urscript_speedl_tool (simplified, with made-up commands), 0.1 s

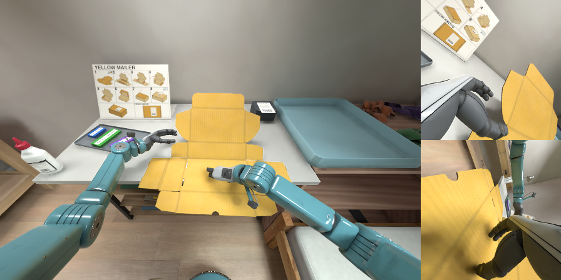R 49 513 345, 5 83 56, -98 -6 19, 63, tips 11 9 124, 20 86 125, 4 87 125. L -179 442 516, 99 10 11, 13 -20 -97, 66, tips 15 -7 124, 22 -87 125, 5 -88 125. Base. Head 0 42. Camera 1429, 0 67 74, 100 0 0

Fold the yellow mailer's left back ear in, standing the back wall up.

right: speedl(in_tool([0.000, 0.000, 0.000, 0.00, 0.00, 0.00]), a=5)
right: rq_move(82)
right: set_thumb([0.000, 0.000, 0.000])
right: set_index([0.000, 0.000, 0.000])
right: set_middle([0.000, 0.000, 0.000])
left: speedl(in_tool([0.000, 0.000, 0.000, 0.00, 0.00, 0.00]), a=5)
left: rq_move(80)
left: set_thumb([0.000, 0.000, 0.000])
left: set_index([0.000, 0.000, 0.000])
left: set_middle([0.000, 0.000, 0.000])
set_base([0.000, 0.000, 0.00])
set_head([0.00, 0.00])
